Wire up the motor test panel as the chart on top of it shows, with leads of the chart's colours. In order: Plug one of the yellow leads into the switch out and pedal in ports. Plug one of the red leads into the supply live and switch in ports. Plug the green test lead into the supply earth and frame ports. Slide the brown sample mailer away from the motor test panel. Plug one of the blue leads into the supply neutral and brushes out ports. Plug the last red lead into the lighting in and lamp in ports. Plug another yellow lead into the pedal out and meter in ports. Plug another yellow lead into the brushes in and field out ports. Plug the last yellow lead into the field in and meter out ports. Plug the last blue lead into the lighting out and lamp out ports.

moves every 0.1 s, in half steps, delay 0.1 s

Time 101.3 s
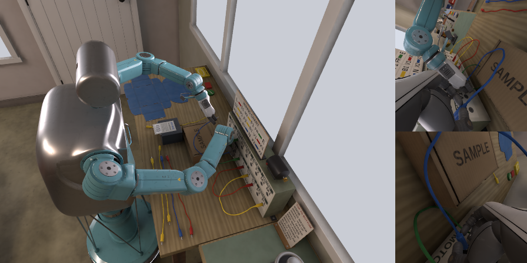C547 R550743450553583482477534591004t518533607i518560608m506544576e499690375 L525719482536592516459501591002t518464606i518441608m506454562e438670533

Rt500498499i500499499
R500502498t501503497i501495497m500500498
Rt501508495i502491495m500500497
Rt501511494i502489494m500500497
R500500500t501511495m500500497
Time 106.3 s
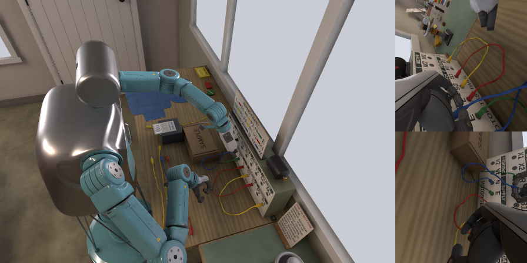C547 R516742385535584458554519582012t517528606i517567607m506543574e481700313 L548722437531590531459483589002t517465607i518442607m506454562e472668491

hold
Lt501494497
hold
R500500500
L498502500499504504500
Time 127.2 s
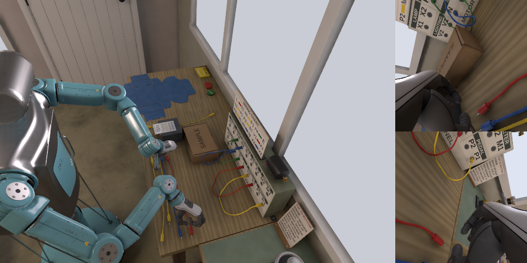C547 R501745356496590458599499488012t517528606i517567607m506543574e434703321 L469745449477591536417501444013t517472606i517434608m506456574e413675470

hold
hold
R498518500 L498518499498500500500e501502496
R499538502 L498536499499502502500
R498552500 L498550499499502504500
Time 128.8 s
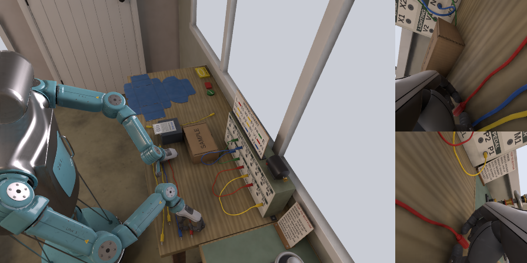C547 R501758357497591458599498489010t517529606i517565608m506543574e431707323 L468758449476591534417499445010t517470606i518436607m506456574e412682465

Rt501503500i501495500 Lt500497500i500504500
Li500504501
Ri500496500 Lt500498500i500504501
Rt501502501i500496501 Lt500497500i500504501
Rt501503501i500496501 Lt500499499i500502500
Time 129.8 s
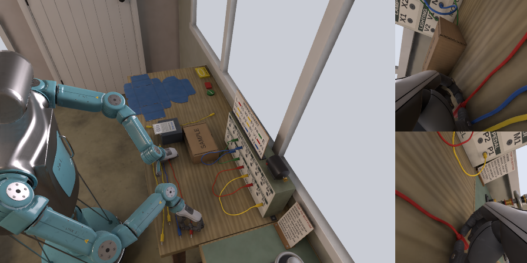C547 R501758357498591458599497489001t518535605i518559606m506543572e431707323 L468758449477591534417500445000t518464605i520442606m507456571e412682465

Rt501513494i503486493m500500497 Li503514493m500500497
Ri503486493m500500497 Lt502486492m500500497
Rm500500497
Li503515492m500500497
Rm500500497
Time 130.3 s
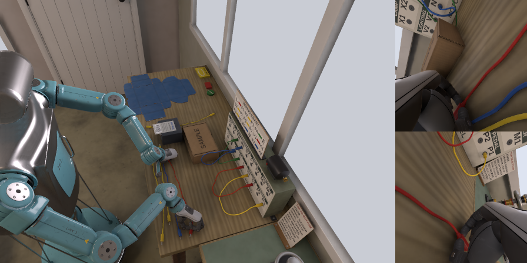C547 R501758357498591458599497489000t518536605i518558607m506543567e431707323 L468758448477591534417500445000t519464605i518442607m507456567e412682465

Lm500500497
Rm500500497
hold
R498492499t500511495i502487493m500501498 L497496503t500488494i502513494m500499499
R498468500500498502500t500510496i502488494e509486485 L495474503t500489494
R497450511499490502500t500509496m500501499 L497454503500506500500t500489495i501512494
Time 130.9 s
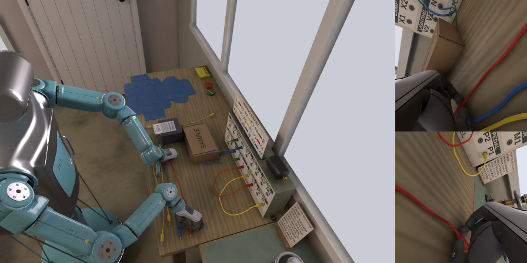C547 R501756357497591458599498489000t517536605i523557607m506544563e432706322 L468756449476591534417499445000t518464605i522443608m507455563e412681467

R493444522497478503500t502506497i497492495 L497444503500516498500t501493497i498508496
R492458533496468507500t501502499i501495497 L495450503498526499500t501497499i497505497e500458548
R493472539496464507500t501502499i501496497 L493458504498530499500
R492482541494464510500 L493464504498532500500
R492482541494462510500 L493470504499534502500t501495498
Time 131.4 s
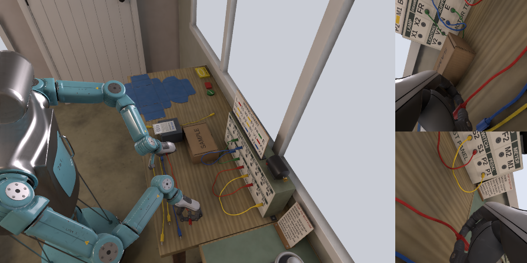C547 R499746364504589455599503513001t517535605i518558607m506545563e435702320 L467745450485592537408500462002t517465606i519442608m507455563e411671479

R491484539496462509500t500502499 L493472504499534502500
R491486537496464507500 L493474504498534500500
R491486539496464507500 L493474504498532500500
R492484541496462509500 L493474506498532500500
R491486539496462509500 L493474504496534501500e481470538
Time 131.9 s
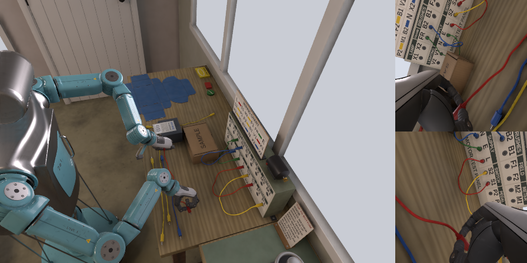C547 R497741374513588454588511545002t517535605i519558607m506545563e437700321 L465737451496592539400499492002t517465606i519442608m507455563e407665490

R491484539496464509500 L493476504496534501500
R491484539496464509500 L493476506499532502500
R491486539496464507500 L493474506499532502500
R491486537494464508500 L493474506498534500500
R491484537494462510500 L493474506498534500500
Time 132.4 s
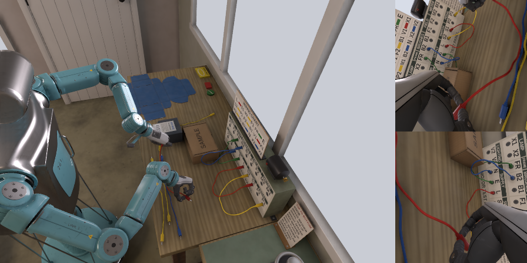C547 R495737385522587455567520571002t517535605i519558607m506545563e440696324 L464730452507593537403498523002t517465606i519442608m507455563e400658500

R493484537496462509500 L493474506498532500500t500495498
R493484537496464509500 L493474506496532501500e476472527
R491484537496464507500e517480516 L493474506496534501500
R491484539496464507500 L493474506498534500500
R491484539496462509500 L493474506498532500500
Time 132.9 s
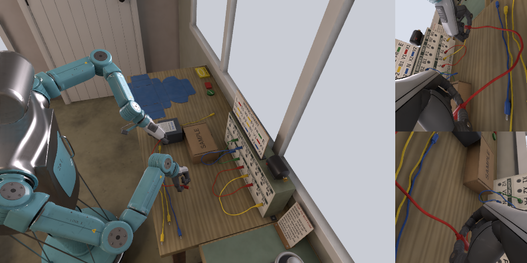C547 R493733395530587460538528588002t517535605i519558607m506545563e443692328 L463723453517593531414499552002t517465606i519442608m507455563e393651507

R491484537496462509500 L493476506499532502500
R493484537494464508500 L494474508499534502500
R493486537494464508500 L493474506498534500500
R493484537496464509500 L493474506498534500500
R491484537496462509500 L495474505499534502500
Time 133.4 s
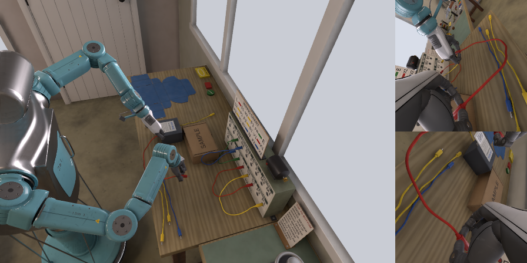C547 R491729405535587467504534594002t517535605i519558607m506545563e446687336 L461716454525594523434499575002t517465606i519442608m507455563e387644511

R493484537496462507500 L496474507499532502500
R493486537496464507500 L496476507498532500500
R494488533496470507500 L495480505498528500500e489498507
R496488524495476505500 L497484503498522500500e495500503
R497494513497486503500 L498490500498512500500
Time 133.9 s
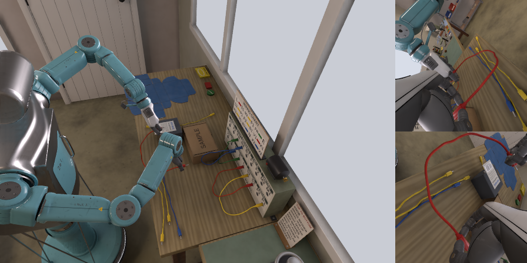C547 R489725415538589475472537589002t517535605i519558607m506545563e448682345 L460710455529595514457500590002t517465606i519442608m507455563e384641513

L498496500
L498500500500502500500
R500500500
hold
hold
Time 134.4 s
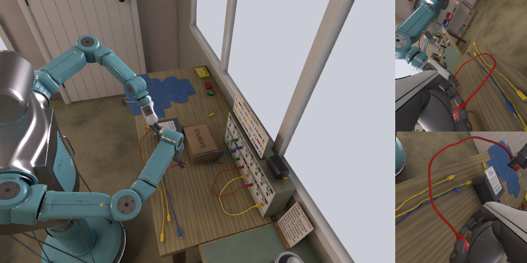C547 R489725416539589475468538587002t517535605i519558607m506545563e448681346 L460709455530595512461501592002t517465606i519442608m507455563e383641513

B505502500
B514506500
B525511500
B536515499
B545519499
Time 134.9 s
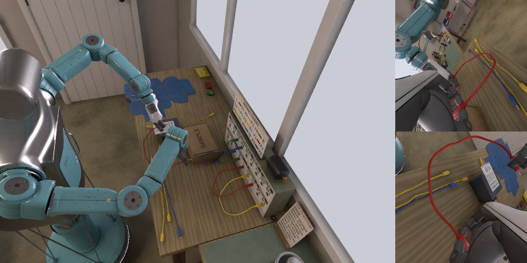C547 R497724423539589476469538587002t517535605i519558607m506545563e456681353 L468709462530595512461500592002t517465606i519442608m507455563e392641520

B552523499
B556525500
B558525500
B557524499
B553523499
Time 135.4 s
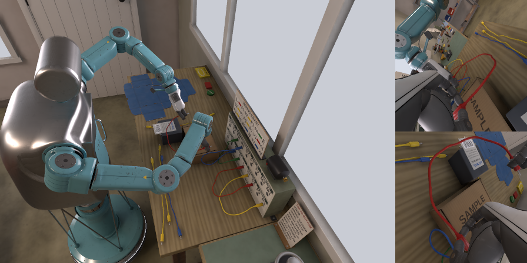C547 R525725446539589475469538587002t517535605i519558607m506545563e481681374 L496709485530595512461501592002t517465606i519442608m507455563e417641541

B547521499
B539517499
Rt499502500i501495497 B529512500
B517507500
hold
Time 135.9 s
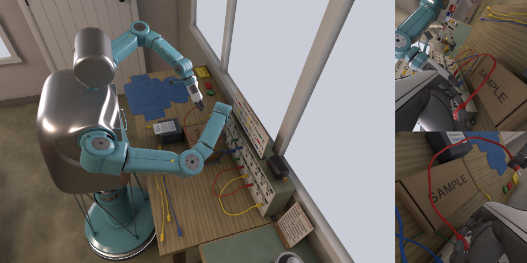C547 R539725457538589475469538587002t517534606i519558607m506545563e497681388 L510710497530595512461501592002t517465606i519442608m507455563e434641555

hold
hold
hold
L502502501
hold
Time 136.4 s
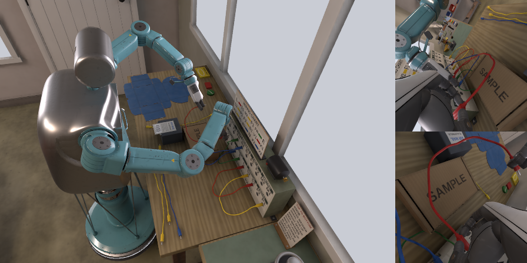C547 R538725457539589475469538587002t517534606i519558607m506545563e497681387 L510709496530595512461501592002t517465606i519442608m507455563e433641554

hold
R496522516 L503500489
R495546530 L507500478
R498564533 L508500473
R505568530 L507500478
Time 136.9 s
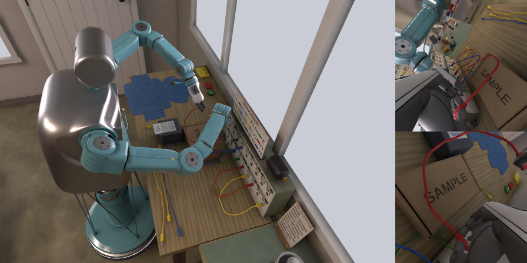C547 R538733462538589475469538587002t517534606i519558607m506545563e495684392 L511709493530595512461500592002t517465606i519442608m507455563e436641552

R511562520t501503499 L503500487
R517546510t501505498i501494496
R511526503t501506498i502493496
R504508501t500505498i501494497
Rt500503499i501496497
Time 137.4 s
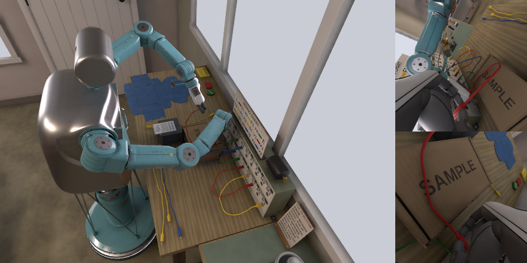C547 R540743464538589475469538587002t517534606i519557607m506545563e492686398 L511709491530595512461500592002t517465606i519442608m507455563e437640552

hold
hold
R502500501501506498500
R506502500503512495500
R507502494503512495500
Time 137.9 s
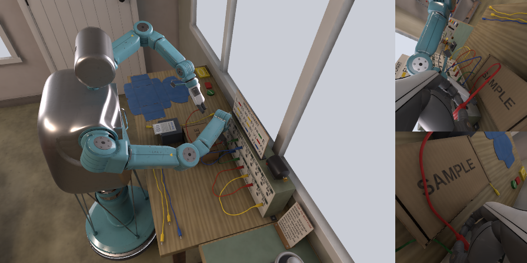C547 R541743464539588474474537589002t517534606i519558607m506545563e492686398 L511709491530595512461501592002t517465606i519442608m507455563e437640552

R507500486501508498500
R508500482
R507500478500502500500
R507500478
R507500478
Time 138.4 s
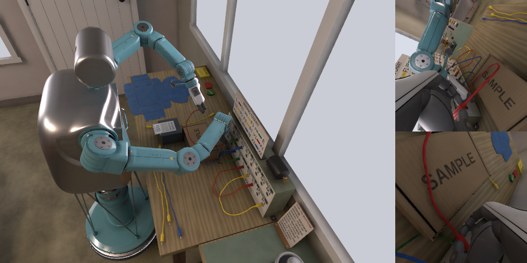C547 R543743460539588473477537590002t517534606i519558607m506545563e493688393 L511709491530595512461501592002t517465606i519442608m507455563e437640552

Rt501505498i500496499
R500500500
R497500511
R496500516
hold
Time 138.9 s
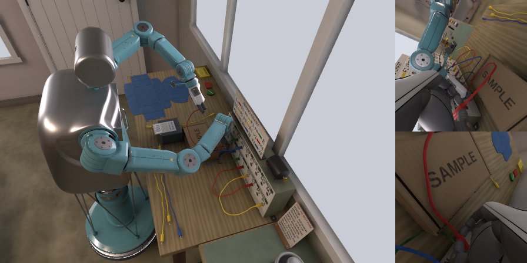C547 R543743460539588473477537590002t517535606i518558607m506545563e493688393 L511709491530595512461501592002t517465606i519442608m507455563e437640552

hold
R500500500
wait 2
R502500500499496502500
R502498500497494505500
R504498501499496504500
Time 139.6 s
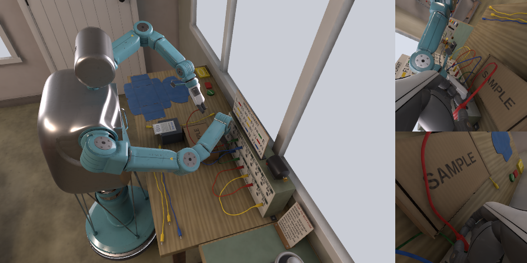C547 R543743460538589473475538589002t517535606i518558607m506545563e493687395 L511709491530595512461500592002t517465606i519442608m507455563e437640552

R509498502
R509500502
R509500502
R511500503
R511500503
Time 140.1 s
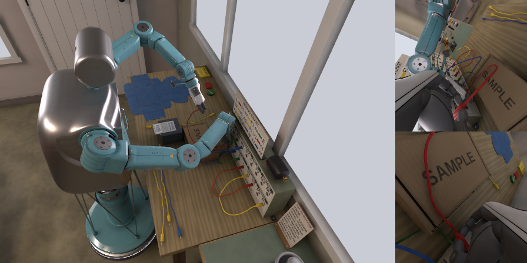C547 R545743461537589474474537589002t518535606i518558608m506545563e493685398 L511709491530595512461501592002t517465606i519442608m507455563e437640552

Rt500506497i501494497
Rt500507497i501493497
R504498499t501508496i502492496
Rt501509496i502491495
Rt501512494i502488493
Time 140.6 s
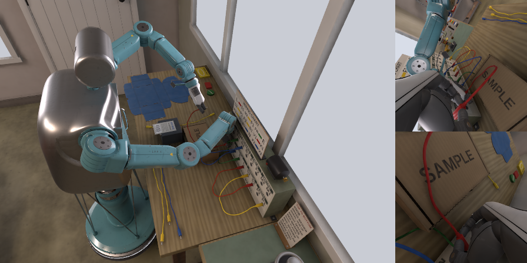C547 R545743461537589474474537589001t518535605i519558608m506545563e493685398 L511709491530595512461501592002t517465606i519442608m507455563e437640552

R506498499t502517491i503483490
R510498498t502517490i504483489
R512496499i504482489
R516496500t502517490
R521494501 L502500500
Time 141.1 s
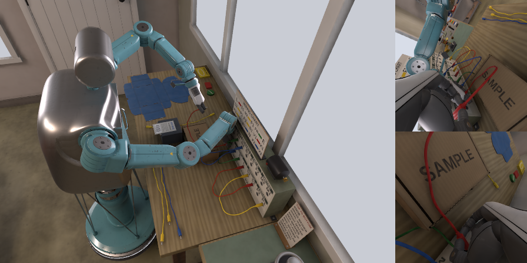C547 R546743461537589474473537589000t518537605i518558608m506545563e493684400 L511709491530595512461501592002t517465606i519442608m507455563e437640552

R523494500
R522494498
R520492497
hold
hold
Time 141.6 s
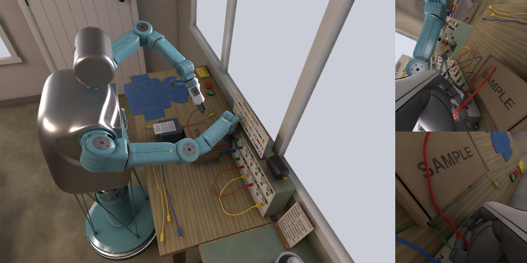C547 R547743461537589474473537589000t519537605i519558608m506545563e492683402 L511709491530595512461501592002t517465606i519442608m507455563e437640552

R516494496t500515492i503484490m500500501
R512494497t499505498i501493495m500499505
R508496498t498495501i499504499m500498508
R504498499500500500500t498492502i498508500m500500506
R498498500t498490503i499508500m500500503
R486496501t499493501i499506500m500500502
